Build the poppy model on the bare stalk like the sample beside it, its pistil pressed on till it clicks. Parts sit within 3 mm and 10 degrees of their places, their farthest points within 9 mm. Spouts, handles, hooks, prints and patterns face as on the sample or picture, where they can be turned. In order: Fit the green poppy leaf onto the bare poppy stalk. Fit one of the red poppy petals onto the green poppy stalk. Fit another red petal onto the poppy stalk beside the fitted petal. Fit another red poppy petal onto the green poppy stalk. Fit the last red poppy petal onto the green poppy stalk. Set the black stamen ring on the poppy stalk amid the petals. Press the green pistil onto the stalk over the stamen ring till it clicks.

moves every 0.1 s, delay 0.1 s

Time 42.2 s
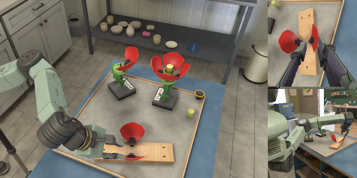C544 R489667352556578527491538408026e414631415

hold
hold
hold
R509512505
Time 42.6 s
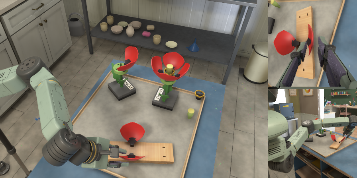C544 R491672350554577532493543410026e415633410

R518524510
R521530513e505521506
R518525512e504518505
R512516508
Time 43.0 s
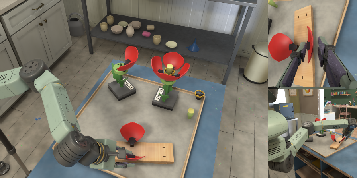C544 R496679353554577532493543410026e417638411

R507509504
hold
R500501500
hold
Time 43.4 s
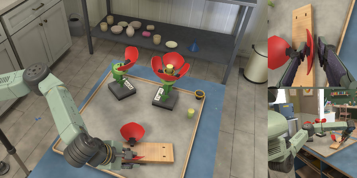C544 R500684355555577532493543410026e417641411

R500500500500500500480
R500500500
hold
hold
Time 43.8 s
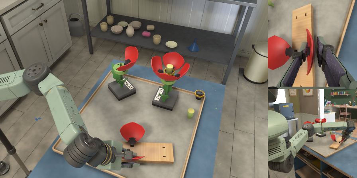C544 R500684355555577532493543410017e417641411

hold
hold
hold
hold
R500499500499499499496
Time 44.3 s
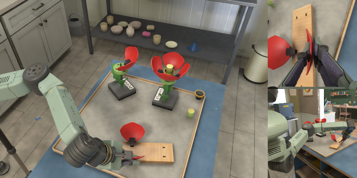C544 R500684355555577532493543410005e417641411

R500496500499498499500
R500494500500501500500
R500492500500503502508
R500488500500502501500
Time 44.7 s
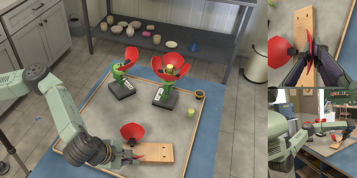C544 R500682355555578531492542410005e417640412

R500484500500499500500
R500488500
hold
hold
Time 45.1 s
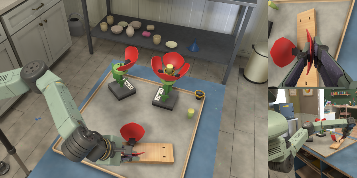C544 R500677355554578532492542410005e417638411

R500500500500500499500
hold
R500500500
R499499501
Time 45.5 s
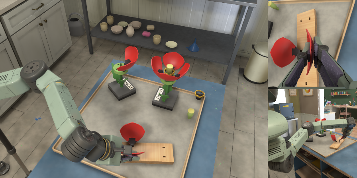C544 R500677355555577532493542410005e417638411

R494489504499503500500
R488479508497506500500
R482478514494511500500
R478483518493515499500
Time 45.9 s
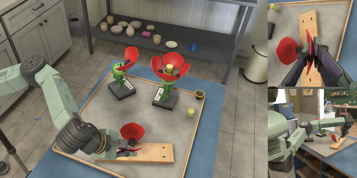C544 R496672357557578526487540409005e415635416

R476487522493517499500
R473487525495517499500
R470486532500514500500
R469485539506511500500
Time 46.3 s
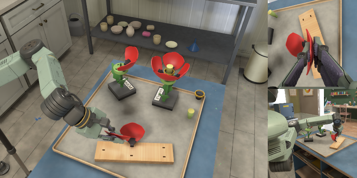C544 R486666367563578506467533412005e408634440

R470484545510510501500
R472483549512509501500
R476483550512509501500
R479483552512509501500
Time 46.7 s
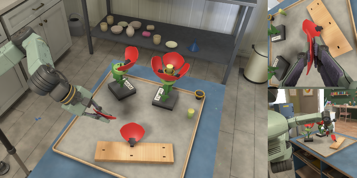C544 R473658388564576508454546424005e391630461

R484483552510510501500
R487483553509511502500e465506531
R491483555507512502500
R495484554505513501500
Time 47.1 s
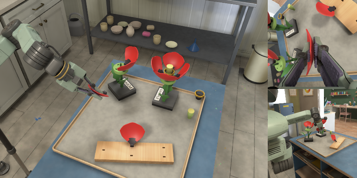C544 R467652407564576508444554437005e379630471

R500484555505514501500
R504485556505514501500
R510490554507512501500
R514496551508510501500
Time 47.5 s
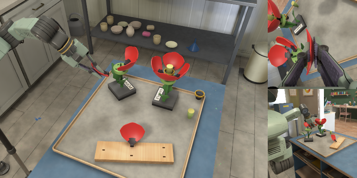C544 R468646430564577501432557453005e367636481

R515506539505510501500
R512515524500510500500
R508513512498506500500
hold
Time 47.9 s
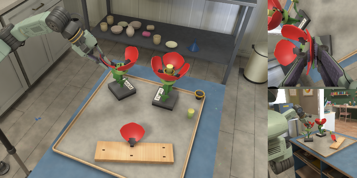C544 R474649444563578495426558466005e364642484

hold
hold
R499504499
R498507499
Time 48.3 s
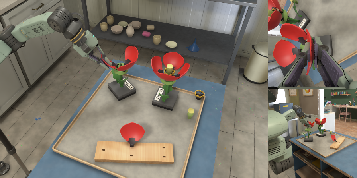C544 R474650445563578495426558466005e364643484

R499507499
R499504499
R498502498
R496502497
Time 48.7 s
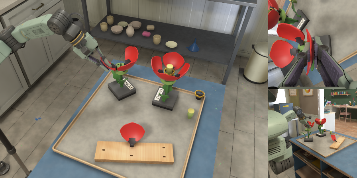C544 R473652444563578495426558466005e363644485

R499501497499501501500
R502499497498501502500
R503497500493500503500
R501497505487500503500
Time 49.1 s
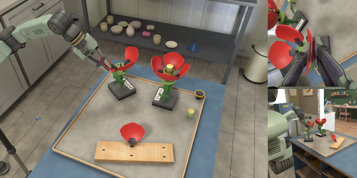C544 R473652443562578493425556465006e364645485

R501497509484500503500
R502498511484500503500
R503500508489501505500
R503504505495501505500
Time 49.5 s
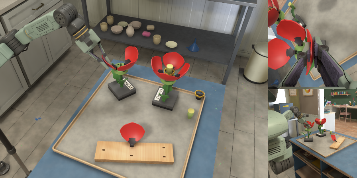C544 R474651447558578476423544454005e365649485

R502507502499499502500
R501509501499498498500
R500508501501500498500
R500506500502502500500
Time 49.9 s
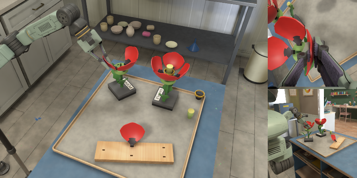C544 R474652447558578474422542453006e365651485

R501506500502501501500
R501505500500499500500
R501505500500499499500
R502504500500499500500
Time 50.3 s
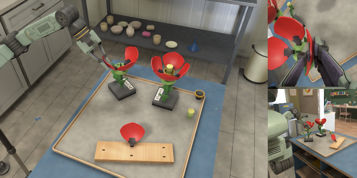C544 R474653447558577475423544454006e364651485

hold
hold
R501502500500500500520
R500500500
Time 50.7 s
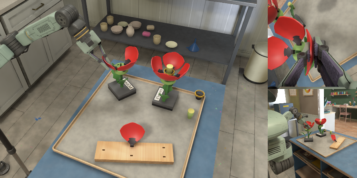C544 R474653447559577475423544454005e364651485

hold
hold
hold
hold
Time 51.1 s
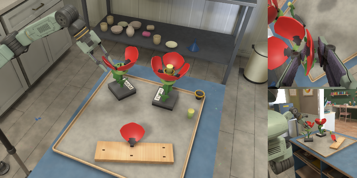C544 R474653447559577475423544454026e364651486

hold
R492485503
R483469505
R478458504500498500500
R480461498500495501500
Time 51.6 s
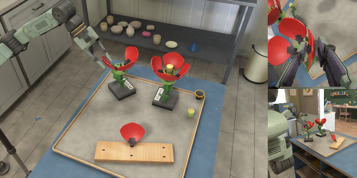C544 R471647448559577475423544454026e362648486

R490477488500489501500
R501495479500484502500
R508508475500481502500
R511513474500481501500
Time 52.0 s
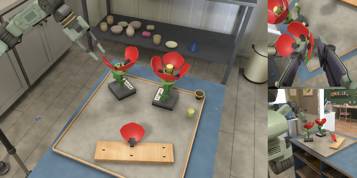C544 R466636444560578484430543443026e360639485

R512516473496483500500
R513517471491485500500
R514519469487487501500
R514519468485487501500
